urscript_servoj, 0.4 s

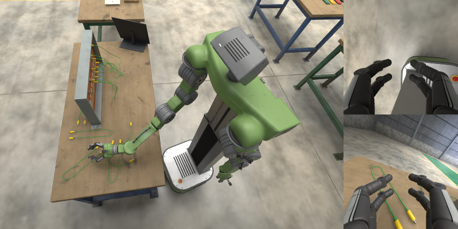R joints -15 3 47 16 69 39 -11, 719 -169 942, 92 -32 -24, -21 -90 38, 34, tips 18 -25 146, 18 25 146, -18 25 146, -18 -25 147. L joints -17 -43 23 21 0 -21 -153, -146 274 571, -27 11 -96, 96 1 -27, 40, tips 18 28 147, 18 -28 147, -18 -28 147, -18 28 147. Torso joints 825. Base. Camera 485 329 2112, -26 -42 -87, -92 39 8
servoj([-0.2603, 0.0512, 0.8122, 0.2862, 1.1999, 0.6861, -0.1881]) # right
rq_move(186) # right
set_thumb([0.018, -0.025, 0.146]) # right
set_index([0.018, 0.025, 0.146]) # right
set_middle([-0.018, 0.025, 0.146]) # right
set_ring([-0.018, -0.025, 0.147]) # right
servoj([-0.2950, -0.7468, 0.4030, 0.3679, 0.0007, -0.3733, -2.6695]) # left
rq_move(174) # left
set_thumb([0.018, 0.028, 0.147]) # left
set_index([0.018, -0.028, 0.147]) # left
set_middle([-0.018, -0.028, 0.147]) # left
set_ring([-0.018, 0.028, 0.147]) # left
set_torso([0.825])
set_base([0.000, 0.000, 0.0000])

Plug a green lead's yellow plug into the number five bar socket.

servoj([-0.3033, 0.0105, 0.8151, 0.2902, 1.2138, 1.2895, -0.2486]) # right
set_middle([-0.018, 0.024, 0.146]) # right
set_ring([-0.018, -0.025, 0.146]) # right
rq_move(173) # left
set_index([0.018, -0.028, 0.146]) # left
set_middle([-0.018, -0.028, 0.146]) # left
set_ring([-0.018, 0.028, 0.146]) # left
set_base([0.000, 0.000, 0.0001])
